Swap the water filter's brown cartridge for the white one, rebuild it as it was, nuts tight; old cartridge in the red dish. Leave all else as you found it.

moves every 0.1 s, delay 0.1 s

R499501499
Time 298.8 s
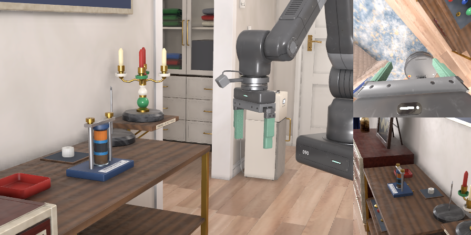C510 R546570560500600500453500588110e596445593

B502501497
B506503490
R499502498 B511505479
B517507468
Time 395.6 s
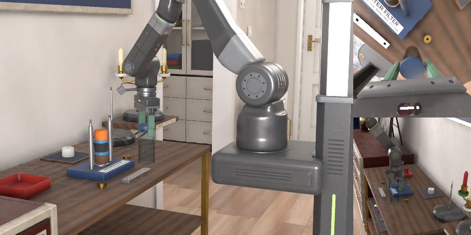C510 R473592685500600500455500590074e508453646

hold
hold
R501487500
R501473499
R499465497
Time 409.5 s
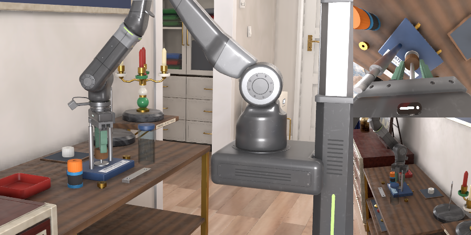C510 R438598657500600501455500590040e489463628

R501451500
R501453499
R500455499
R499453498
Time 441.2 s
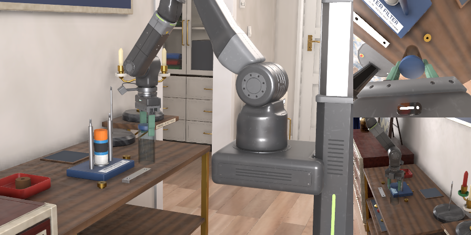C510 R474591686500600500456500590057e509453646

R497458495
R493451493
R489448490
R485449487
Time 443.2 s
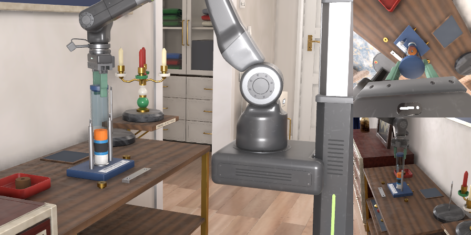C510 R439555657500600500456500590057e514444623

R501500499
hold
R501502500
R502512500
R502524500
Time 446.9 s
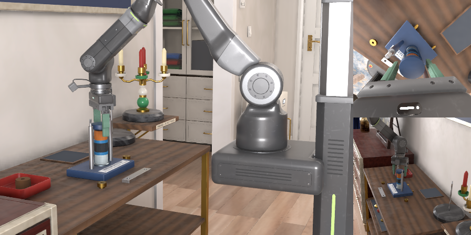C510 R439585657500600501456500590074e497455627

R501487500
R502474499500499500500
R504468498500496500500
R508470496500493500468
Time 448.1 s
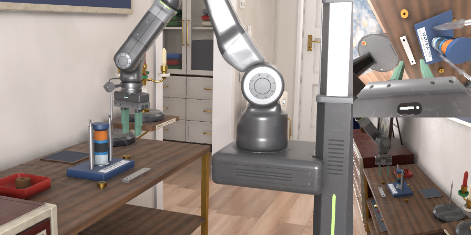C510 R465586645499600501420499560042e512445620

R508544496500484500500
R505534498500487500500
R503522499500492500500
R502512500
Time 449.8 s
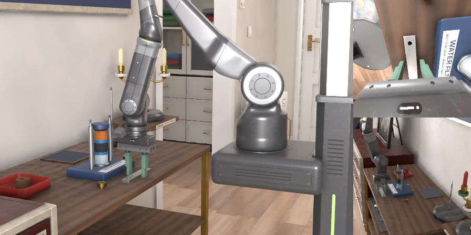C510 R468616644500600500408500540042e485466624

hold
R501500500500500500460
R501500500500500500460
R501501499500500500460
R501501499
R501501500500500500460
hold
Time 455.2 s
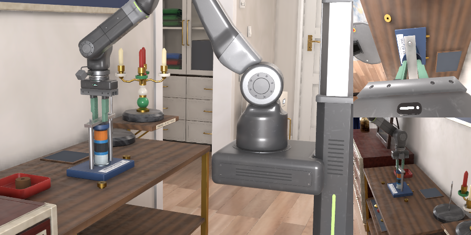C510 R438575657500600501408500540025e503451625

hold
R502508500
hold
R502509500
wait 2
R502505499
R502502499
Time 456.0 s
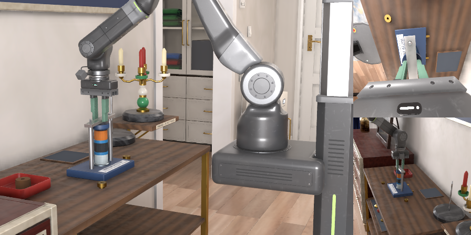C510 R438575657500600500408500540025e503451625

R502501499
R502500499500501501500
hold
R502500500
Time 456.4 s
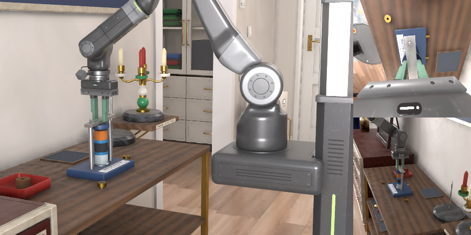C510 R438575657500600500409500541025e503451625

hold
hold
R501504500
R501507500
R501507500
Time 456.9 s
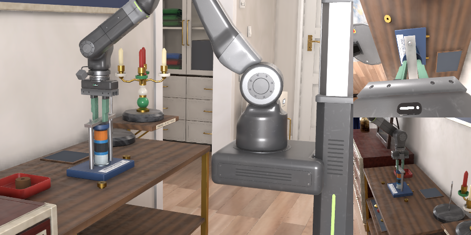C510 R438575657499600500409499541025e503451625

hold
R501503499
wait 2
R501501499
R501501499501501500517
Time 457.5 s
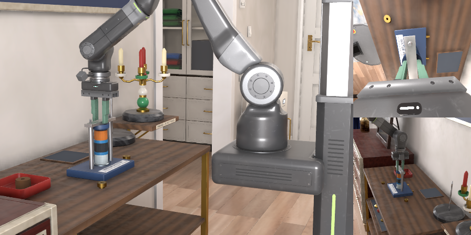C510 R438576657499600500409500541025e503451625

hold
R502501499500500500500
hold
R501500500
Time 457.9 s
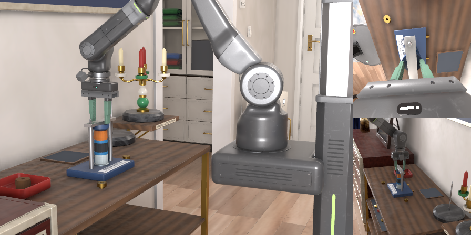C510 R438576656499600500409499541042e503451625

hold
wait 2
R502488499
R502477496
R504475483
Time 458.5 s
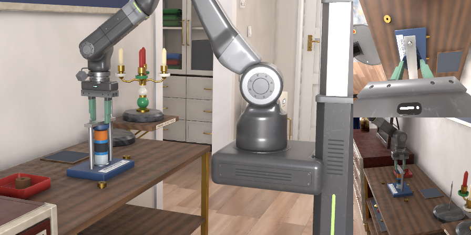C510 R438575657500600500409500541042e504451625

R506482468
R507492454
R508503447
R508515447
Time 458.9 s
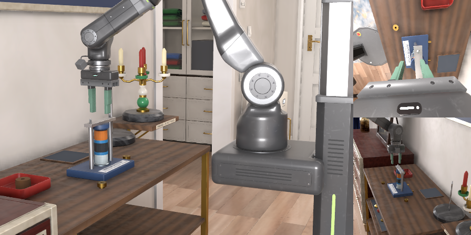C510 R440567644499600500409499541042e511445618

R508524451
R507535458
R507543465500499500500
R505549474
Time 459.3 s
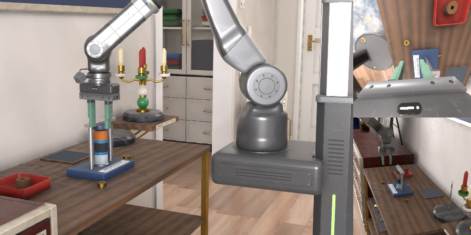C510 R443576624499600500409499541042e508447609

R504550483
R503544491
R502535496
R502522499
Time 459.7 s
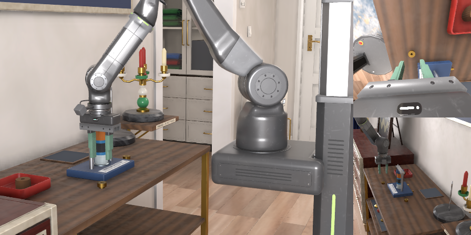C510 R444597615500600500408500540042e495457603

R502512501
R501505501
hold
hold
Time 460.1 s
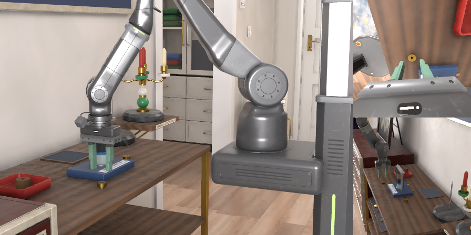C510 R444603615500600500408499540042e490461602

hold
R502509500
R502519500
R501525500
R501525500
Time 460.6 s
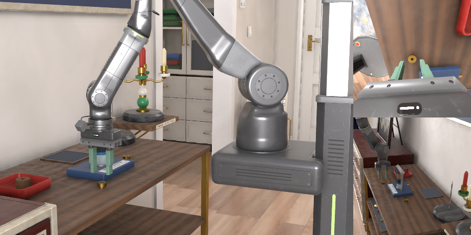C510 R445607615500600500408500540042e487463602

R501520500500500500500
R502513500
hold
R502502500
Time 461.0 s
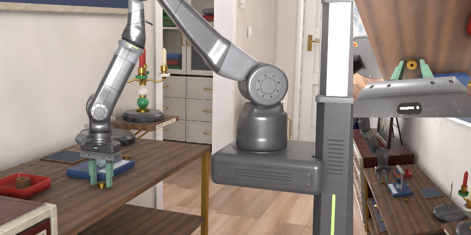C510 R444615615500600500408500540042e482470602

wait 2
R501500500500500500460
R501500500500500500460
R501500500500500500460
hold
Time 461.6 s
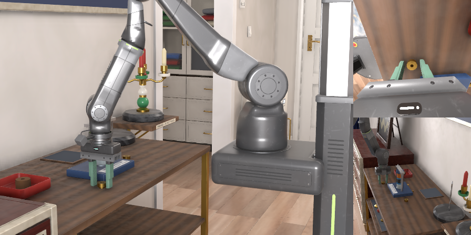C510 R444616615500600500408500540042e481470602

hold
R502500500500500500475
hold
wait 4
R501488500500494500500
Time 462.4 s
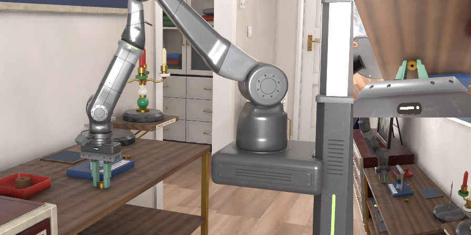C510 R445616615500600500408500540025e482470602

R501473501500487500500
R500459503500478501500
R499452506500471500500
R497449511500468500500
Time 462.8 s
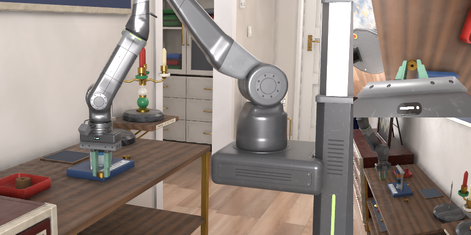C510 R444605616500600500403500522025e488462603

R495449515500468500500
R493451520500468500500
R491454524500467500500
R489458529500467500500
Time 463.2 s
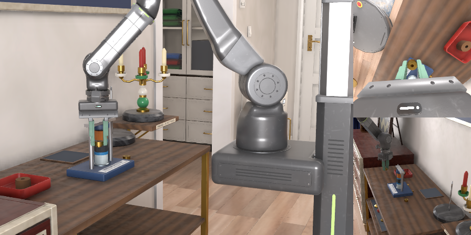C510 R442586621500600500402500481025e502451608

R488462533500467500500
R487469535501467500500
R487478534501468500500
R491492526500471500500
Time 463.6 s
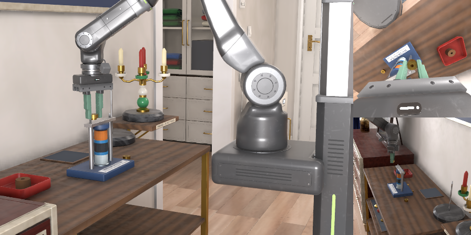C510 R436567636500600500427500432025e509447615

R495504517500475500500
R498509507500485501500
R500508501
R501505499
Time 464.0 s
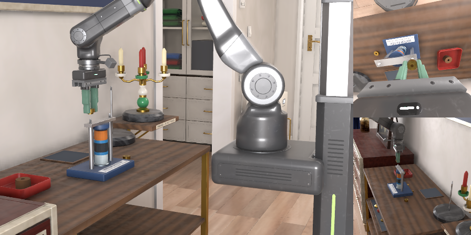C510 R433566644500600500453500412025e506448618

hold
hold
hold
R502504500
R502507500501500500500
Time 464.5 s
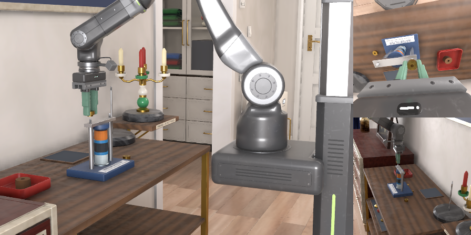C510 R433567644500600500455500411025e505449618

R502508500
R501507500
hold
hold
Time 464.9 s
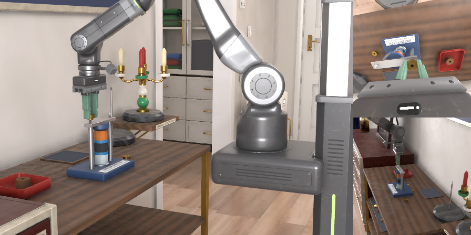C510 R433570644500600500455500411025e504450618

hold
R502503499
R501506499
R501505500
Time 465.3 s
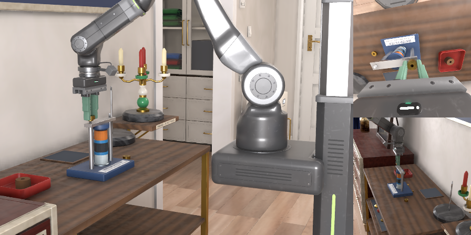C510 R433572644500600500455500411025e503450618

hold
hold
R501502500500522500500
R501502500500544500500
R501502500500554500500
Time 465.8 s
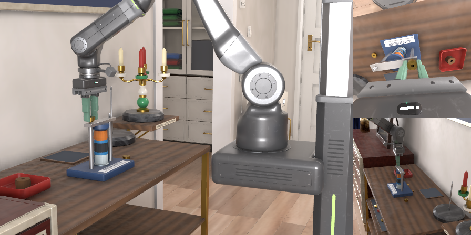C510 R433572644500600500452500412025e503450619

R501502500500555500500
R502502500500555500500
R502502500500555500500
R502502500500555500500
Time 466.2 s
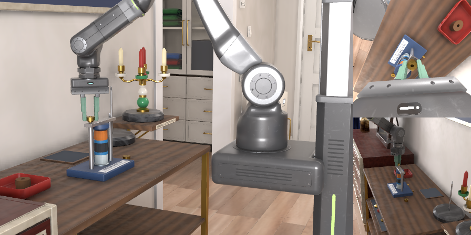C510 R433572644500600500402500482025e503450619

R502502500500555500500
R502502500500555500500
R503502500500556500500
R503501500500556500500
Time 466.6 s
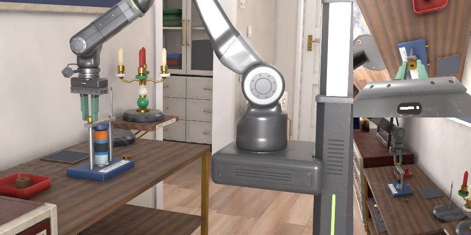C510 R432572644500600500419500558025e503451619

R503501500500555500500
R503501500500555500500
R503501500500555500500
R503501500500555500500
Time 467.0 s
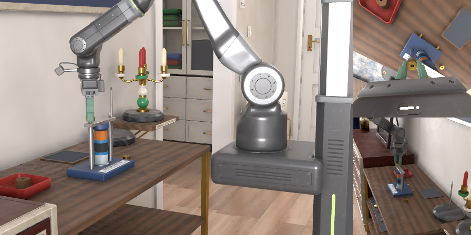C510 R432572644500600500487500599025e503451619

R503501499500555500500
R503501499500555500500
R503501499500555500500
R503501499500556500500
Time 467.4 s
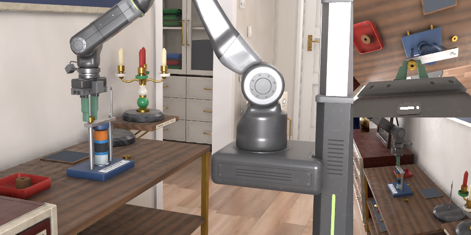C510 R432572644500600500562500578025e503451619

R503501499500556500500
R503501499500555500500
R502501499500555500500
R502501499500555500500
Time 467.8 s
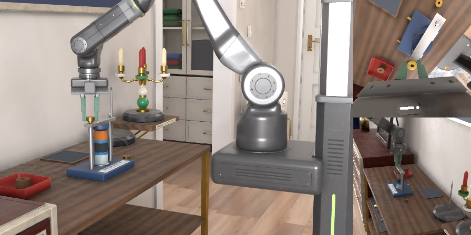C510 R432572644500600500598500518025e503450619

R502501498500555500500
R502501498500555500500
R502501499500555500500
R501501499500555500500
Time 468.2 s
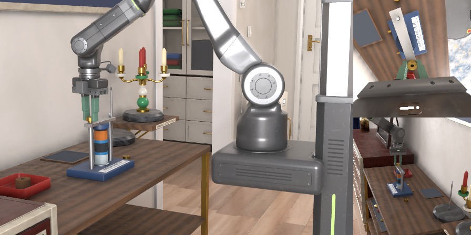C510 R433572644500600500575500434025e503450619

R501501499500551500500
R501501499500532500500
R501501499500512500500
hold
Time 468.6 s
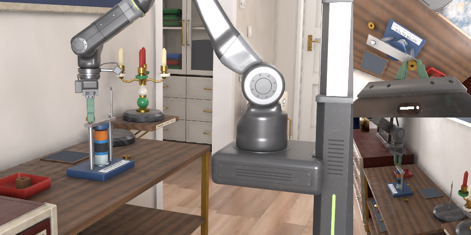C510 R433572644500600500517500401025e503450619

hold
R501501499500500500510
R501501499500500500509
hold
R501501499500499500500
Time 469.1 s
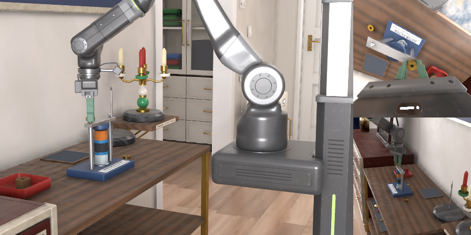C510 R433572644500600500514500401029e503450619

R501500500500495500500
R501500500500476500500
R502500500500456500500
R502500500500446500500
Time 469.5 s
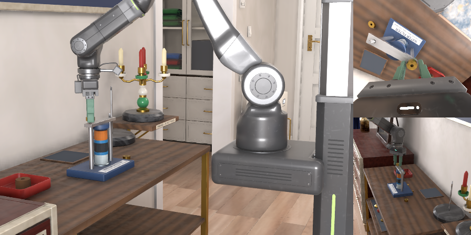C510 R433572644500600500529500404034e503451619

R501500500500445500500
R501500500500444500500
R501500499500444500500
R502500499500444500500
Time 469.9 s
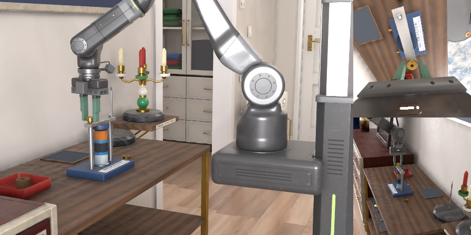C510 R433572644500600500589500455034e503451619

R501500500500444500500
R501501500500444500500
R501501500500444500500
R502500499500444500500
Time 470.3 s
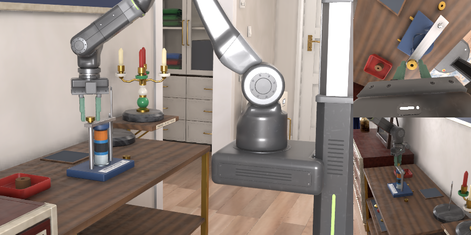C510 R433572644500600500593500536034e503450619

R502500499500444500500
R501500500500444500500
R501501500500444500500
R501500500500444500500
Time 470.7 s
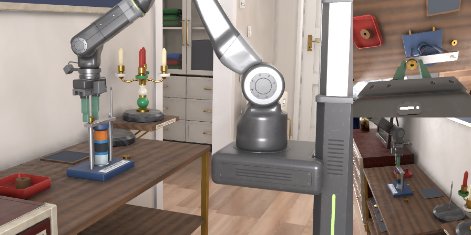C510 R433572644500600500536500593034e503450619

R502500499500444500500
R502500499500444500500
R502501500500444500500
R501500500500444500500
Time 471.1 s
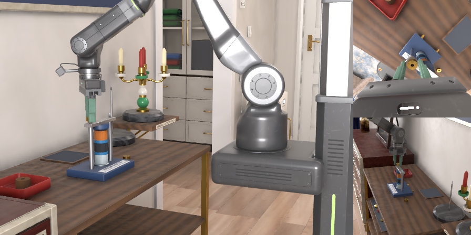C510 R433572644500600500464500593034e503450619

R501500500500444500500
R501500499500443500500
R501501500500443500500
R501500500500444500500
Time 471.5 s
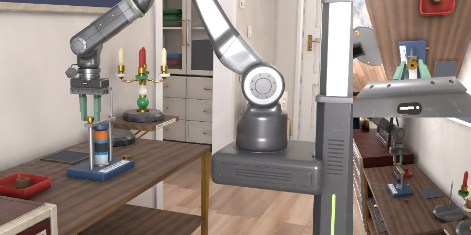C510 R433572644501600500403501526034e502451619

R502500500500444501500
R502500499500444501500
R502500500500448500500
R501500500500467500500
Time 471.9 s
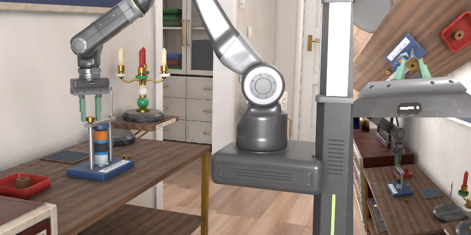C510 R433572644500600500416500446034e503450619

R501501500500488500500
hold
hold
R501500499500500500466
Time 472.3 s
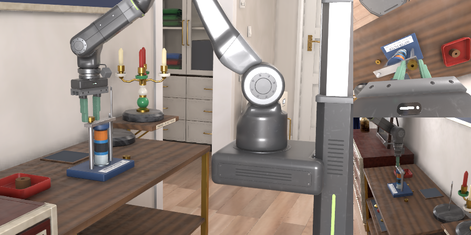C510 R433572644501600500435500424034e502451619

hold
hold
hold
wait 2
R501500500500504501500
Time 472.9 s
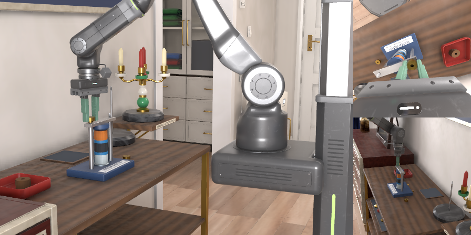C510 R433572644501600500435500424025e502451619

R502500500500523500500
R502500500500544500500
R502500500500554500500
R502500500500556500500
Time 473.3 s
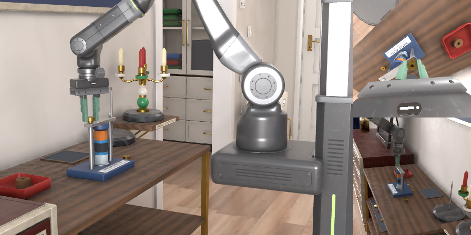C510 R433572644500600500414500449025e503451619

R502500500500557500500
R502500500500556500500
R502500500500556500500
R502500500500556500500
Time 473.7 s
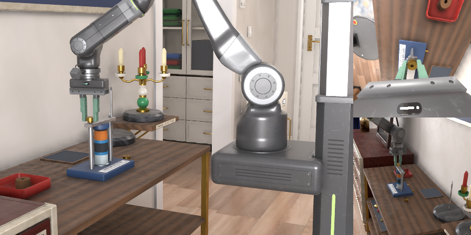C510 R432572644500600500404500529025e503451619

R502500500500556500500
R503500500500556500500
R503500500500557500500
R503500500500557500500
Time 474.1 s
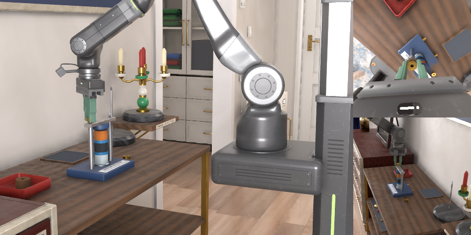C510 R432573644500600500457500590025e503451619

R503500500500556500500
R503500499500556500500
R503500499500556500500
R503500499500556500500
